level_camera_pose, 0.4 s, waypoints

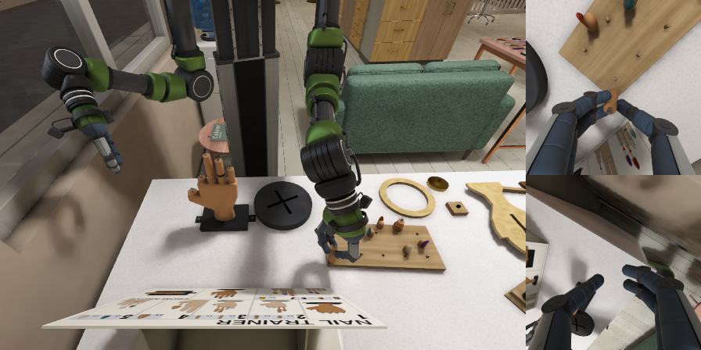R -393 411 483, 12 98 -17, -55 21 81, 25, tips 0 -22 146, 12 21 147, -12 21 147. L 147 526 296, 0 100 0, 57 0 -82, 6, tips 0 11 143, 12 -11 146, -12 -11 146. Camera 584, -2 69 72, 100 3 0
R402603371512598483445521581025t500500500i500500500m500500500 L537632324500600500557500418006t500500500i500500500m500500500

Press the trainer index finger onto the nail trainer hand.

L537628324500600500557500418000t500483492i500516493m500516493
